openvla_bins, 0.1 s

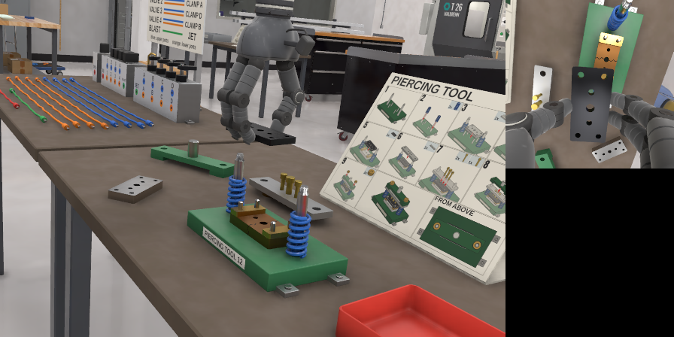R 13 -67 926, -11 96 27, -77 9 -63, 50, tips 0 -36 176, 15 36 178, -15 36 178. Base. Camera 360, 10 -96 -27

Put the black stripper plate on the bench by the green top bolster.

124 125 146 128 124 127 58 128 128 128 128 128 128 128 128 128 128 128 128
